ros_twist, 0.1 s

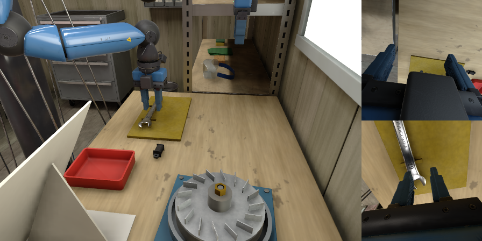R 352 -20 73, -1 1 -100, 100 -3 -1, 32. L 616 165 254, 0 0 -100, 0 -100 0, 94. Base. Camera 562 -695 424, -15 85 -50, 99 16 -2

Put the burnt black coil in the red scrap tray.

right_twist: {linear: {x: 0.076, y: -0.214, z: -0.032}, angular: {x: -0.02, y: -0.01, z: -0.09}}
right_gripper: {position: 0.032}
left_twist: {linear: {x: 0.000, y: 0.000, z: 0.000}, angular: {x: 0.00, y: 0.00, z: 0.00}}
left_gripper: {position: 0.094}
cmd_vel: {linear: {x: 0.000, y: 0.000}, angular: {z: 0.00}}
